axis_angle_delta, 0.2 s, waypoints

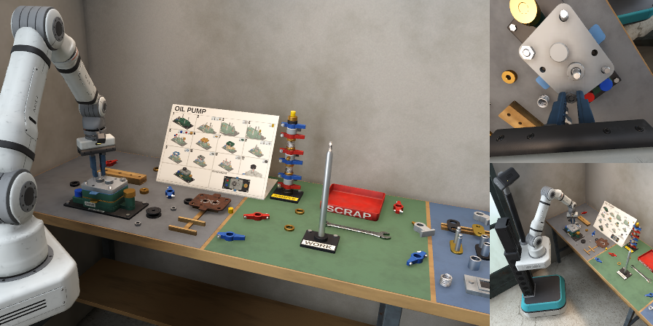R 420 372 899, 0 1 -100, -99 11 0, 16. Base. Camera -112 -967 1459, 62 70 -35, 76 -65 3

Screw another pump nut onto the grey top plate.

position: -0.1 0.0 0.0; rotation: 0.00 0.02 -1.00 30.5; gripper: 0.0
